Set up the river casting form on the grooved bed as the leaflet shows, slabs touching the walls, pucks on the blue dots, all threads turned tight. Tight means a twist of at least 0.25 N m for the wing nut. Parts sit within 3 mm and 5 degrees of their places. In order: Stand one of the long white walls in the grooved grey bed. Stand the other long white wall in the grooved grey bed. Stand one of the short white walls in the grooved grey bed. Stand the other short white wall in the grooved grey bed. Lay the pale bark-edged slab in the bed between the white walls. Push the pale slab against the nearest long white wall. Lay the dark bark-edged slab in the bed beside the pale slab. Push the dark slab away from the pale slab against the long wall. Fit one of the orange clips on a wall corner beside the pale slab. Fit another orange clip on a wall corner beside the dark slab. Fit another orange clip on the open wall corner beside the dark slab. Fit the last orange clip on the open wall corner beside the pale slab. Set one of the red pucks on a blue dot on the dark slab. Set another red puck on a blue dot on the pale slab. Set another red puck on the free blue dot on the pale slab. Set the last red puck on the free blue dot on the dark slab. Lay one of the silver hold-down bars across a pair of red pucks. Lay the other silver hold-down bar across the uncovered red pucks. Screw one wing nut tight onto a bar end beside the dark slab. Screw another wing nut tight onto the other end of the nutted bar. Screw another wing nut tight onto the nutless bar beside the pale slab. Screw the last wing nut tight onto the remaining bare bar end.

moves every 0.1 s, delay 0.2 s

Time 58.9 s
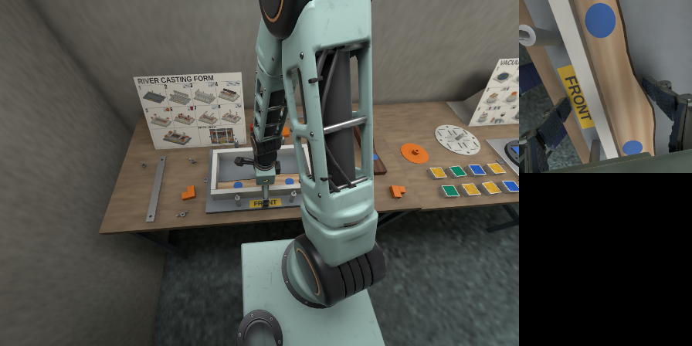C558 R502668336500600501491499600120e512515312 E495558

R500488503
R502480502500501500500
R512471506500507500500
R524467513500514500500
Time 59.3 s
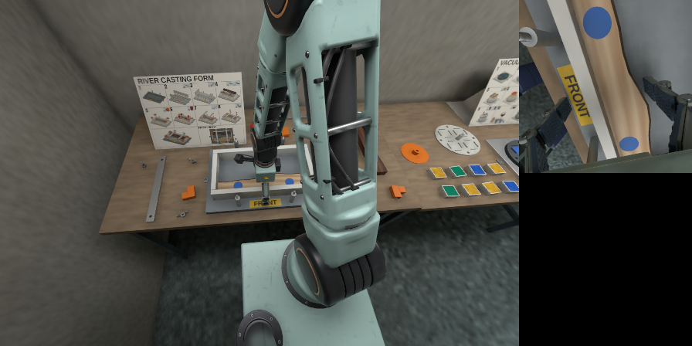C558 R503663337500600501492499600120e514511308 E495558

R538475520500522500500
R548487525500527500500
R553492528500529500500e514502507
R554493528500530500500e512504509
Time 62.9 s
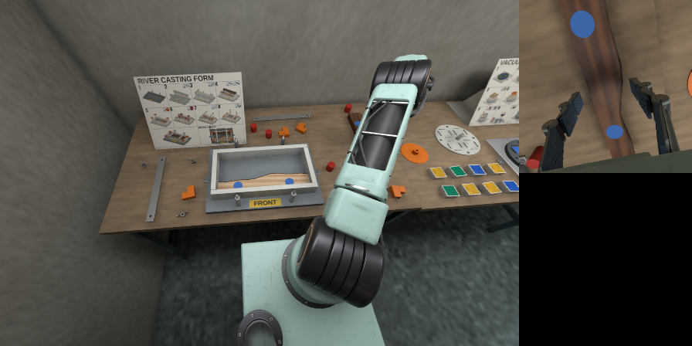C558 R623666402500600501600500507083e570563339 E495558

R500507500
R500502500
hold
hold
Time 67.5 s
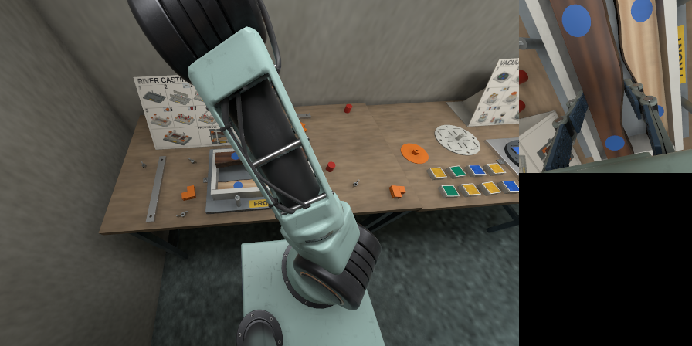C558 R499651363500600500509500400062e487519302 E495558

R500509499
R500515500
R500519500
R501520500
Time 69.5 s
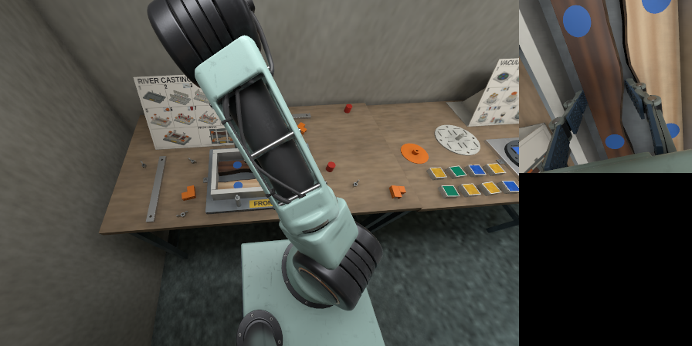C558 R499664363500600502510502401069e486525309 E495558

R500482500
R500489500
hold
hold
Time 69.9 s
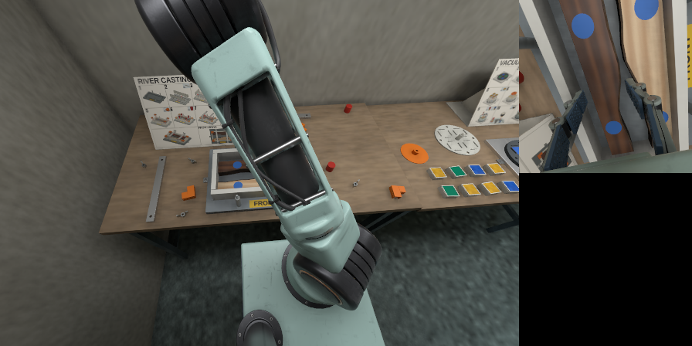C558 R499655363500600502510502401069e487520303 E495558

hold
hold
R500500504499500500540
R499500508499501500540
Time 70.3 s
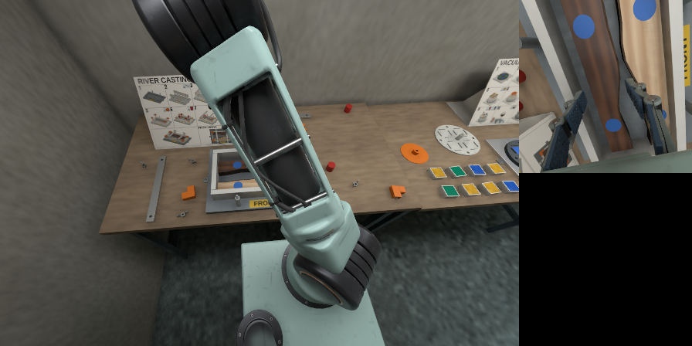C558 R499654363500600502510502401069e487520303 E495558

R499500510499501500540
R499500510499500500534
R499500509
R499501509500500501500
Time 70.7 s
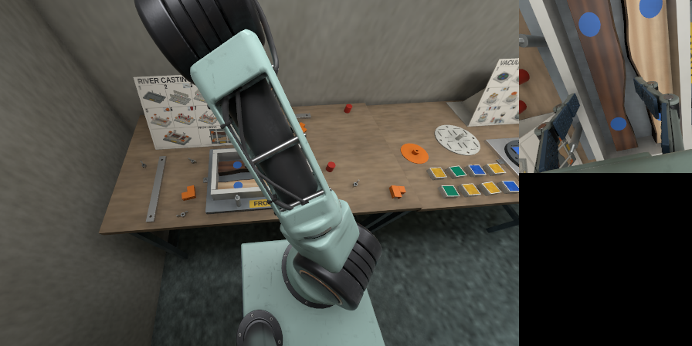C558 R499654366500600501509500400109e486522305 E495558

R500508505
R500516501
R500525500
R500529501e494518515
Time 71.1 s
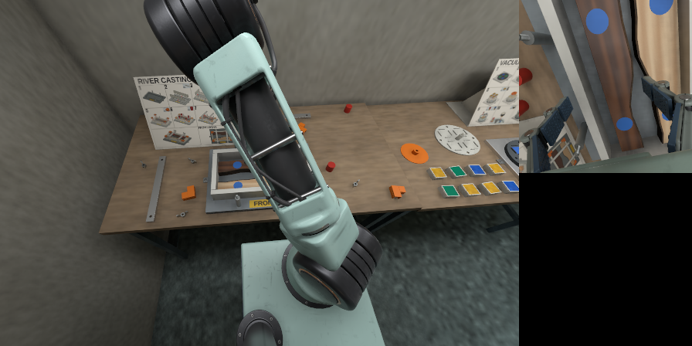C558 R498656369499600500509500400116e486524308 E495558

R499524504
R498516506
R498507511
R498502515
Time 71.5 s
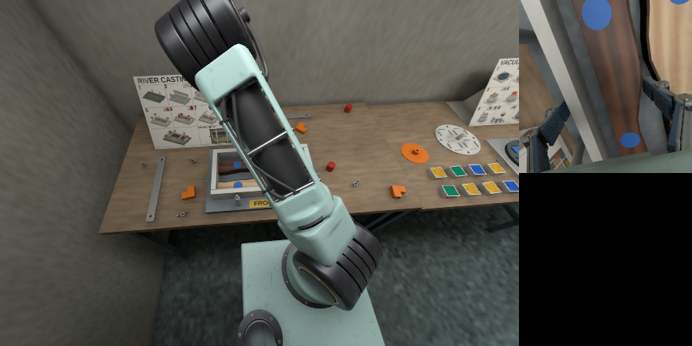C558 R498667370499600500509500400117e484531315 E495558

R497500515
R498499513
R499499508
R500500503
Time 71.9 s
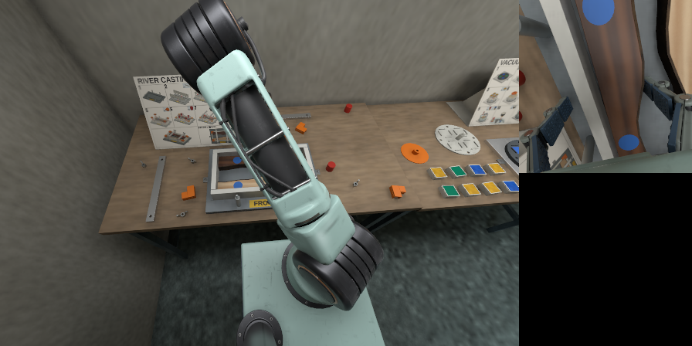C558 R497668376499600500509500400116e483534317 E495558

hold
hold
R500499499
R500497498
R500490498
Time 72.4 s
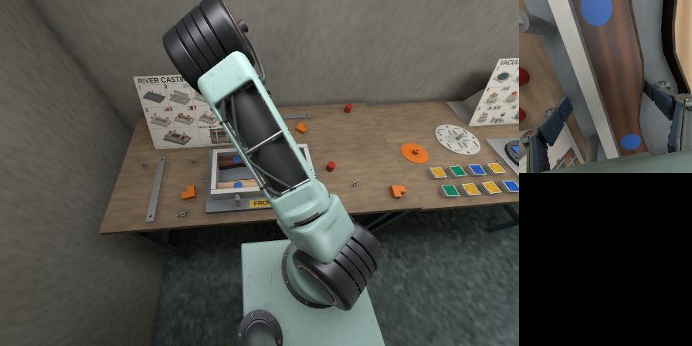C558 R497668376499600500509500400116e483534317 E495558

R500482500
R502472508
R506468519
R511476534500499500500
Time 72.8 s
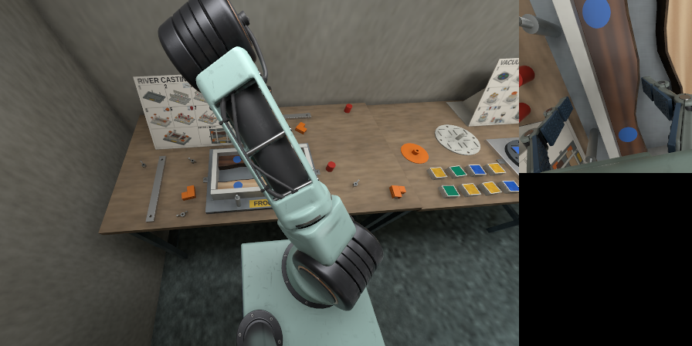C558 R497660377499600501509501400116e484530314 E495558

R515489545499498500500
R518495552499497500500
R520496550
R525495547501498500500
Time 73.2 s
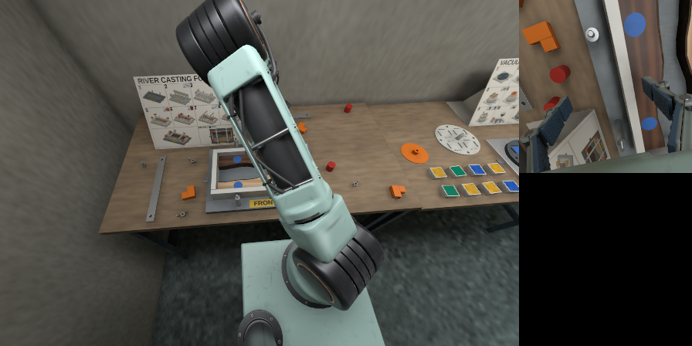C558 R502653392500600500511500401116e488533319 E495558

R530497543
R535501529e521517521
R537504515e518510514
R525509505
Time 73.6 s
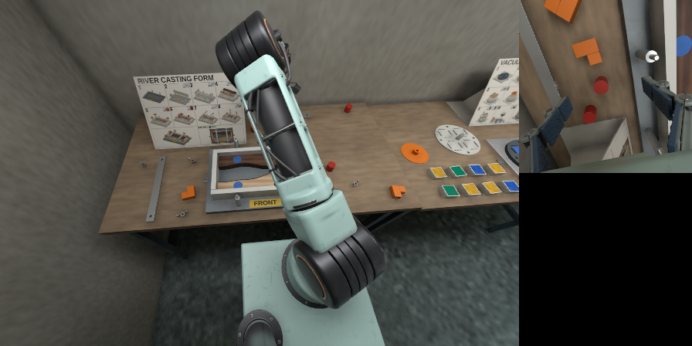C558 R514651412500600500514500401116e496544333 E495558

R513514501
R503511500
hold
hold
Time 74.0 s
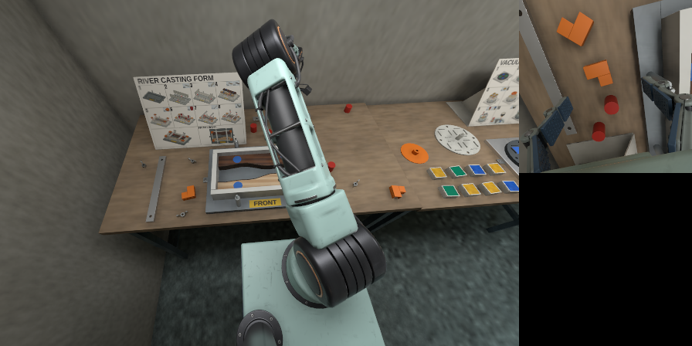C558 R523656414499600500514500401116e502548338 E495558

R500503500500499500460
R500506500500499500460
R500508500500500500460
R499507500500500500460
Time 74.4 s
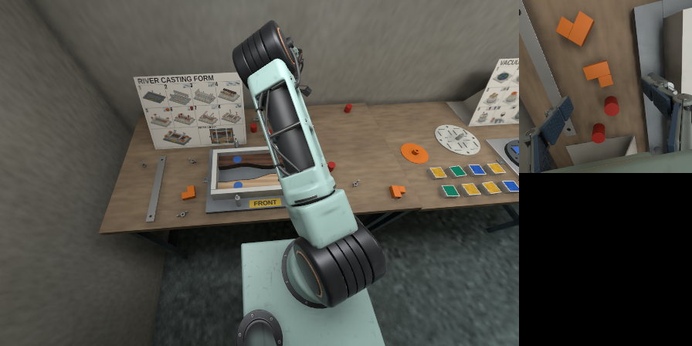C558 R523658414500600500514500401104e502549338 E495558

R500507500500499500460
R500509500500499500472
R500518500
R500527500
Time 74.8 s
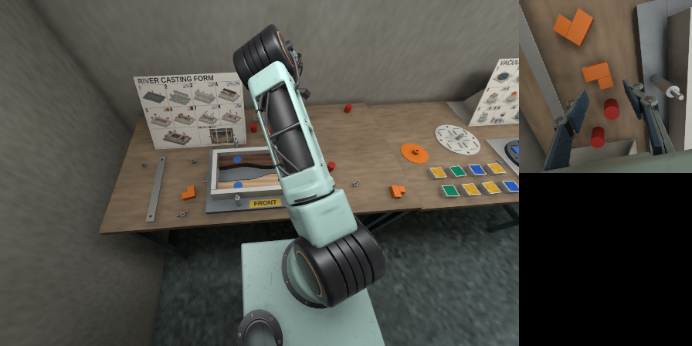C558 R523661414500600500515500401049e502551339 E495558

R500525500
R500518500
R500509500
hold
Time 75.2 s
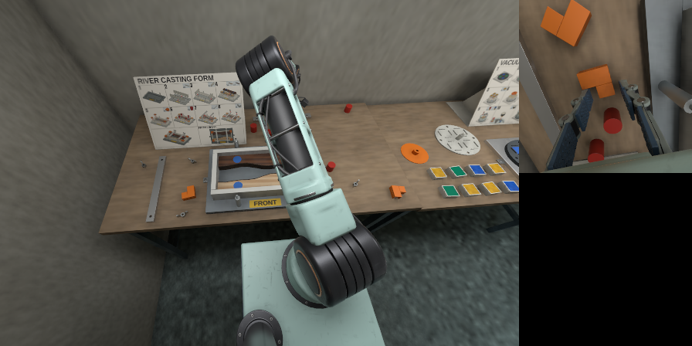C558 R523671414500600500515500401049e502556341 E495558

hold
hold
R500500500500499500460
R500500500500499500460
R500499500500500500460
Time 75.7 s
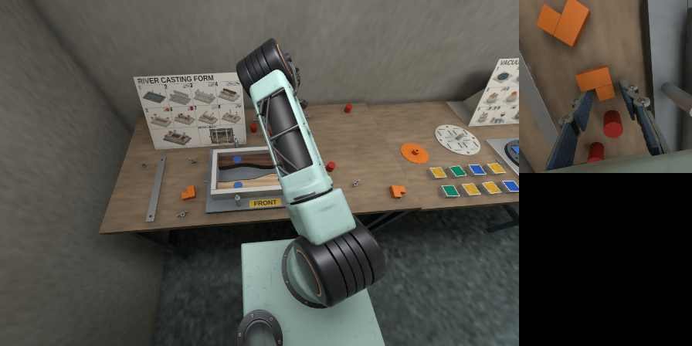C558 R523672414500600500515500401049e502557342 E495558

R500499500500500500460
R500500500
hold
hold
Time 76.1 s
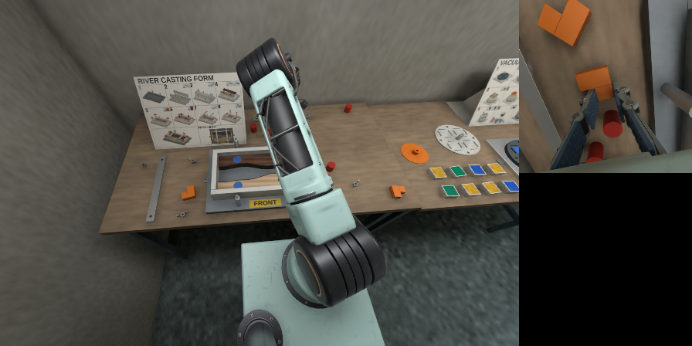C558 R523672414500600500516500401026e502557342 E495558

hold
R500495500
R500486500
R500473500
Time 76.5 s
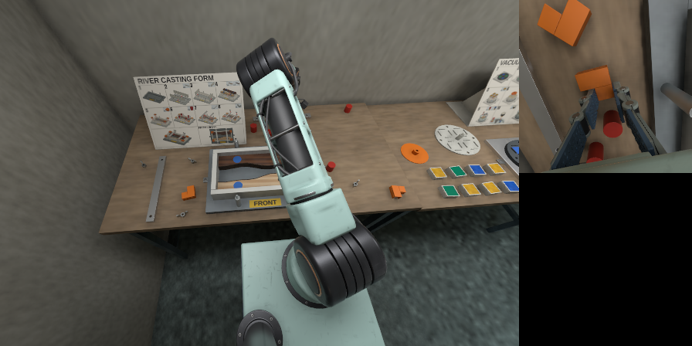C558 R523671414500600500516500401026e502556341 E495558

R500460500
R500451498
R501448494e497472483
R505456482500501500500e495469479
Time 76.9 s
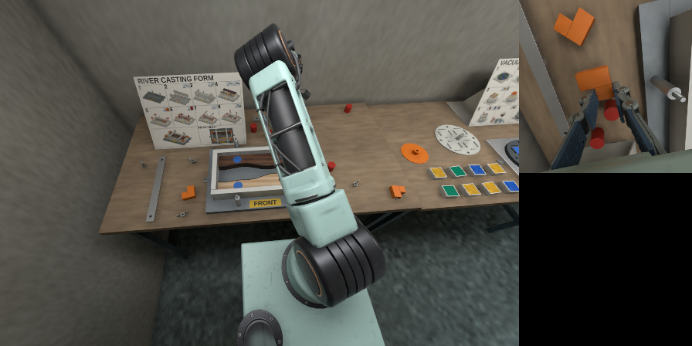C558 R523655414499600501516501401026e502547337 E495558

R509473464
R513488450499501500500
R514496445499501500500
R514500444499502499500
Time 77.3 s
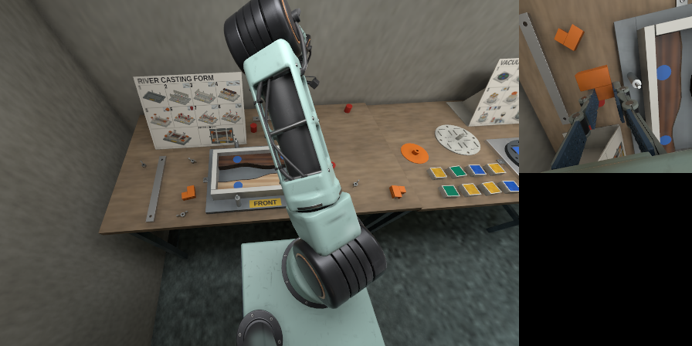C558 R527642400499600502515502401026e501531326 E495558

R514501445
R514501444
R515500444499501500500
R515500445499502500500e509478472
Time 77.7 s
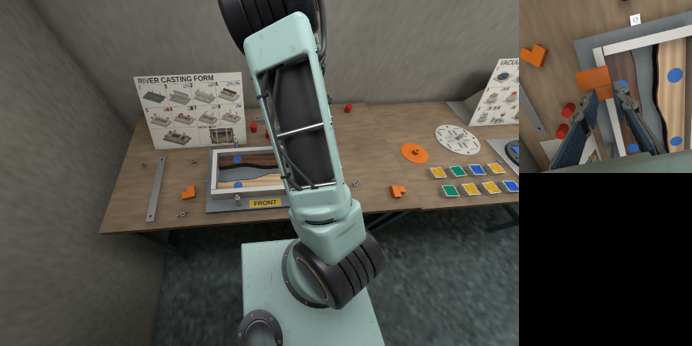C558 R533642376500600502513502401026e503518312 E495558

R514500445
R514500447
R514501448499501500500
R512507455499502500500
